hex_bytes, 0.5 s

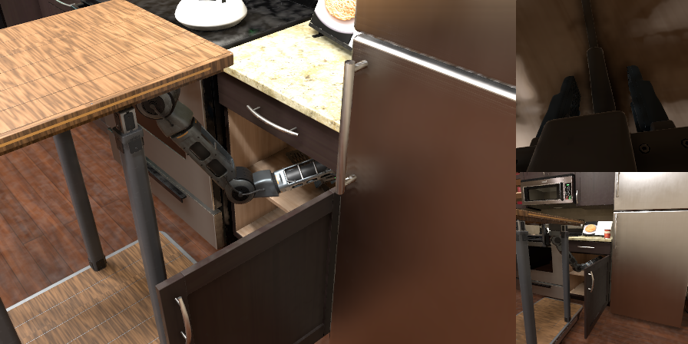R 209 1198 1573, -23 82 53, 92 1 38, 52. Camera 1518, -2 59 81, 100 3 0

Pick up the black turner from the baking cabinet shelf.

79F7FA88680080080072C
